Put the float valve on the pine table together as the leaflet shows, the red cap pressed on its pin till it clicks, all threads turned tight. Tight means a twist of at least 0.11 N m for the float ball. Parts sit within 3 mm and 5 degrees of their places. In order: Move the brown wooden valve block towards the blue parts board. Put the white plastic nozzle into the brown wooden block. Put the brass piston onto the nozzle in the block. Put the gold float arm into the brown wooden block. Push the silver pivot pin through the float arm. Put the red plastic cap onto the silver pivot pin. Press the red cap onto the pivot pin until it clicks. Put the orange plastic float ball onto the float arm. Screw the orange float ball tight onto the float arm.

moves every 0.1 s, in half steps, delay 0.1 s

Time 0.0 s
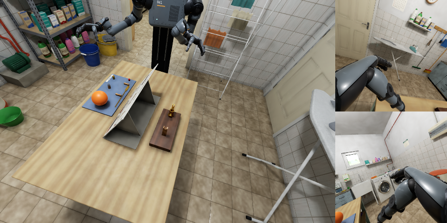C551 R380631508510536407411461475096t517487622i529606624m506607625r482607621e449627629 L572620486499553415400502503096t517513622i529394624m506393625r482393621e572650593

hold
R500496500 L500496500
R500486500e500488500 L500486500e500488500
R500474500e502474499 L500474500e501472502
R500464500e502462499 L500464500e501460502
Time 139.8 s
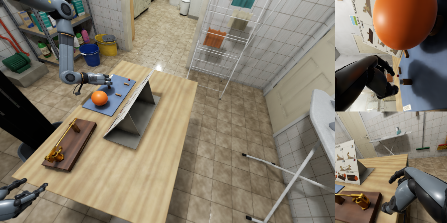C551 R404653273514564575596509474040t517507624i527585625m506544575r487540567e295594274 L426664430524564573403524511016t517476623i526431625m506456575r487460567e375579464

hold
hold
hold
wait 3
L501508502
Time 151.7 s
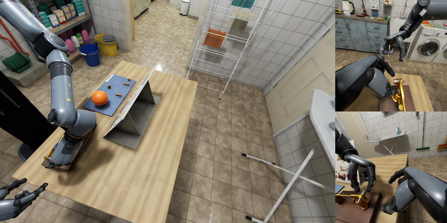C551 R404653273514564575596509474040t517507624i527585625m506544575r487540567e295594274 L411651297436576508494485599015t517476623i525433625m506456574r487460567e396587390

L537464532509494492500t500494499i499506498m500500499r500499498
L538470559515490490500t500499500i500501500m500500501r500499500
L538478580520486486500i500498500
L532486593523484484500m500500501r500500501
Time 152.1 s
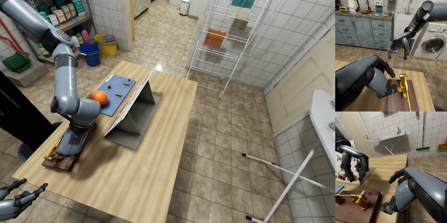C551 R404653273514564575596509474040t517507624i527585625m506544575r487540567e295594274 L420644309441580511485476596011t517473623i525436624m506456575r487459566e400586403

L529492595524482483500
L526496595523482481500
L525498593522482482500
L525498596522480482500
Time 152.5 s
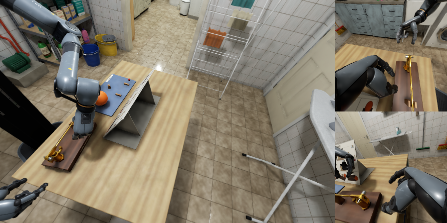C551 R404653273514564575596509474040t517507624i527585625m506544575r487540567e295594274 L426643330451586517467464587012t517474623i525434625m506456575r487459567e400585422

L525500596522480482500
L523502597520480481500
L522504596519480479500
L522506596519480479500
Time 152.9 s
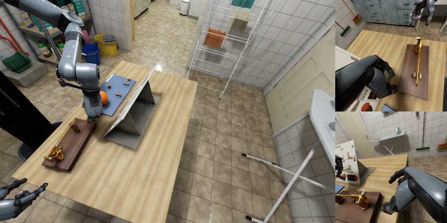C551 R404653273514564575596509474040t517507624i527585625m506544575r487540567e295594274 L432644352462589523448458575012t517474623i525433625m506456575r487459567e397580439

L522506596519480479500
L522506596519480479500
L522508596516480479500
L522510596515480477500
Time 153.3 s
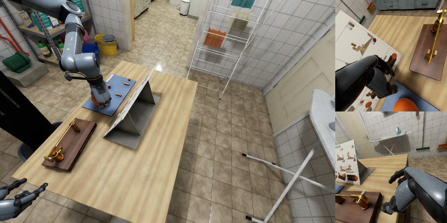C551 R404653273514564575596509474040t517507624i527585625m506544575r487540567e295594274 L437645373472591530431460560012t517474623i525433625m506456575r487459567e392575452

L520510597517480476500e477466550
L520510597517480476500
L521512594514480476500
L521514594512480474500
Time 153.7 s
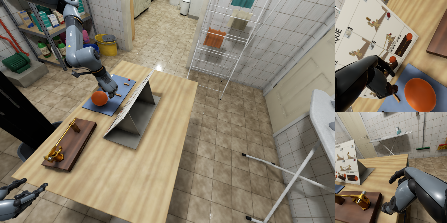C551 R404653273514564575596509474040t517507624i527585625m506544575r487540567e295594274 L442647394484592536416468544012t517474623i525433625m506456575r487459567e386568463

L520516597512482474500
L520518597512482474500
L519520596512482474500
L519520596511482473500
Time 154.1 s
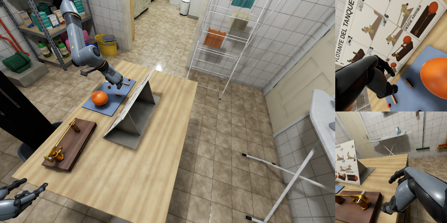C551 R404653273514564575596509474040t517507624i527585625m506544575r487540567e295594274 L447651416496590543406482529012t517474623i525433625m506456575r487459567e379564470

L519522596511482473500
L518526594510482471500e470504514
L518530594510484471500
L515532588510486474500
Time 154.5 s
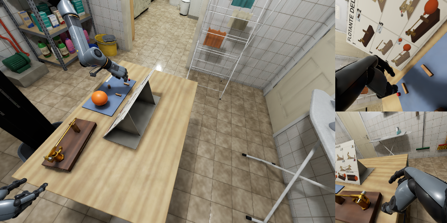C551 R404653273514564575596509474040t517507624i527585625m506544575r487540567e295594274 L452656437509586550401501515012t517474623i525433625m506456575r487459567e372565473

L515534578507488476500
L513536567505490481500
L510536554504492483500
L509532539503494487500
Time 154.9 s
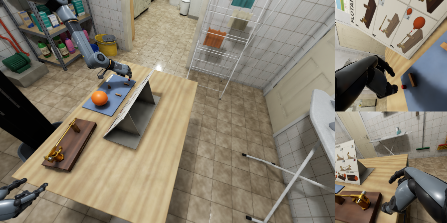C551 R404653273514564575596509474040t517507624i527585625m506544575r487540567e295594274 L455664452517582554401515508013t517474623i525433625m506456575r487459567e367572472

L506530526502496490500
L503524516
L501518507
L500510503
